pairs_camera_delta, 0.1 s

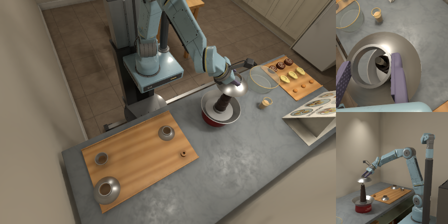R 274 -117 683, 77 29 57, 5 86 -50, 58. Base. Camera 831, 8 -51 -86

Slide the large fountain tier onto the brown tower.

position x=+16 y=-2 z=+9 rotation rx=+0.1 ry=-0.2 rz=-1.5 grip=-9 | base forward=+0 left=+0 turn_left=+0.0
